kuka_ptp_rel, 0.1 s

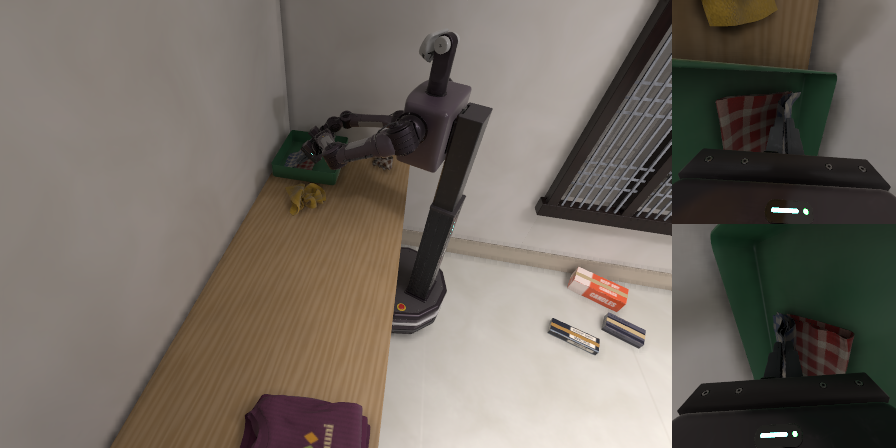R joints 39 11 -29 52 -30 -28 -56, 734 -88 75, 63 37 -69, -65 -24 -72, 4. L joints 59 9 -83 57 -29 -62 30, 683 49 74, 67 25 -70, 65 24 72, 3. Torso joints 784. Base. Camera -289 1269 1145, 36 -61 -70, -85 -53 2

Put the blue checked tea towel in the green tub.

R: PTP_REL {A1 -1.01, A2 0.52, A3 -0.17, A4 1.09, A5 0.08, A6 -0.29, A7 0.18}
R: GRIP(2.0)
L: PTP_REL {A1 -0.60, A2 0.10, A3 -0.12, A4 0.52, A5 0.11, A6 -0.27, A7 0.26}
L: GRIP(0.0)
